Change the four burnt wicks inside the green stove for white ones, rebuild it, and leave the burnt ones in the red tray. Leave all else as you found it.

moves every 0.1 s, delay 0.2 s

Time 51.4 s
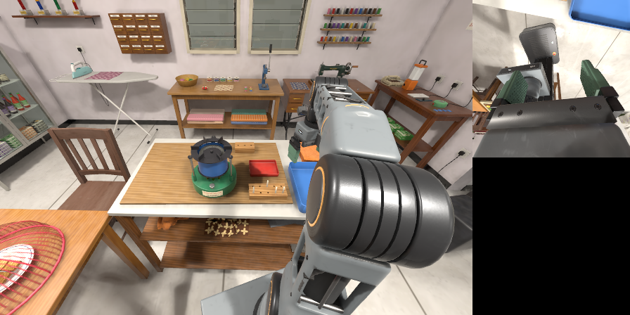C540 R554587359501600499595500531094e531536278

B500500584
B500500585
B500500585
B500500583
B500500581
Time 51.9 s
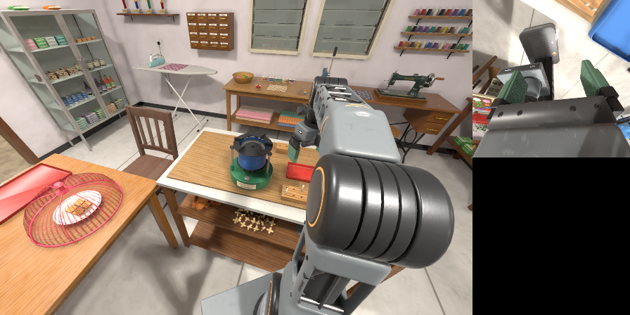C540 R554587359501600499595500531094e531536278

B500500579
B500500576
B500500570
B500500563
B500500556
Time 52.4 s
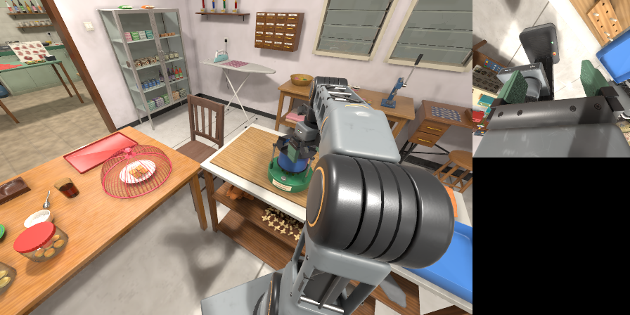C540 R554587359501600499595500531094e531536278

B500500549
R501500500 B500500541
B500500532
B500500523
B500500514
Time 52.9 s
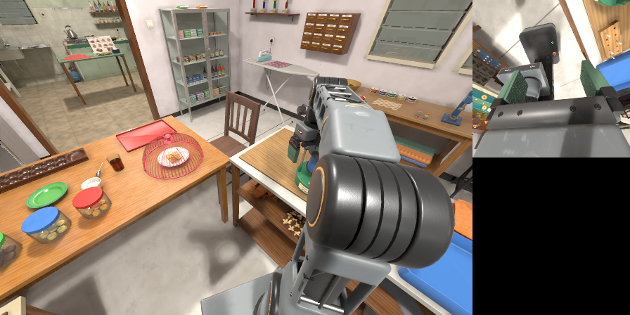C540 R554587359501600499595500531094e531536278

R501500500 B502500506
B512500504
B527500509
B542501515
B550501518
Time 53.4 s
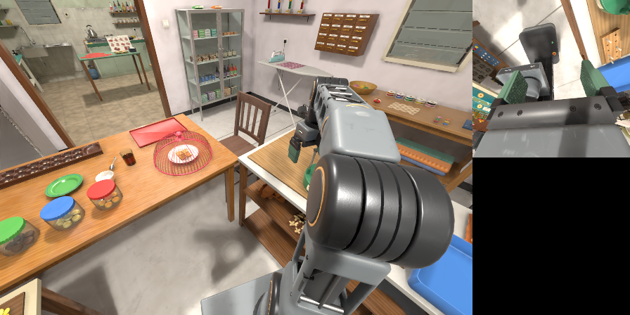C540 R555587359500600499595500531094e531536279

B550501517
B542501514
B529500510
hold
B503500495
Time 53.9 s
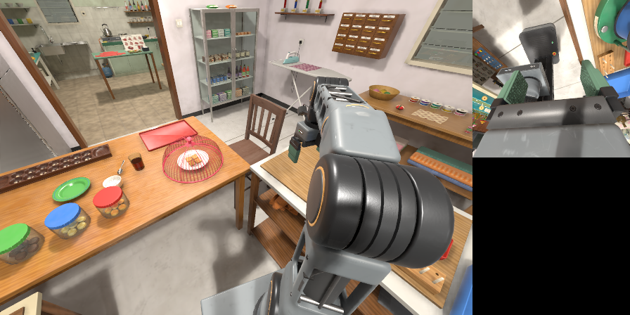C540 R555588359501600499595500531094e531536277

B501500486
B504500476
B506500466
B507500458
R501500500 B509500450
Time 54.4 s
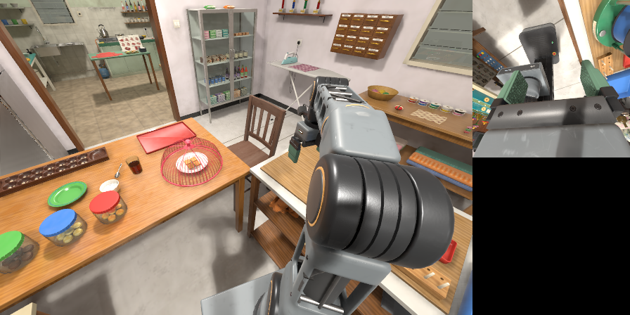C540 R555587359501600499595500531094e531536278

B510499443
B511499437
B512499431
B514499426
B514499422
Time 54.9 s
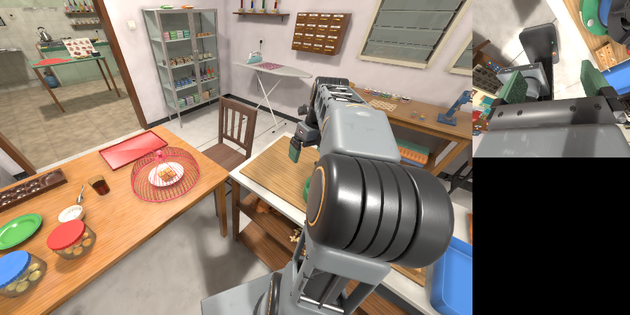C540 R555587359501600499595500531094e532536279

R501500500 B515499419
B515499417
B515499415
B515499414
B515499416
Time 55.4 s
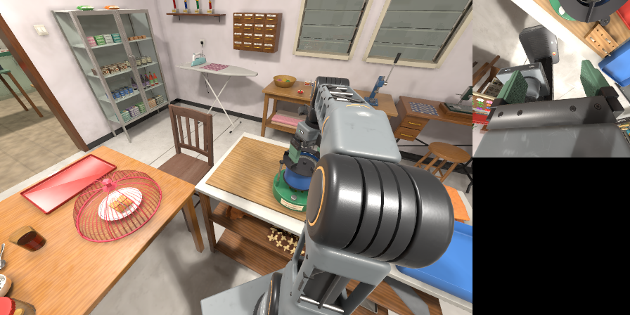C540 R555587359501600499595500531094e531536278

B515499419
B514499422
B514499426
B513499432
B511499439
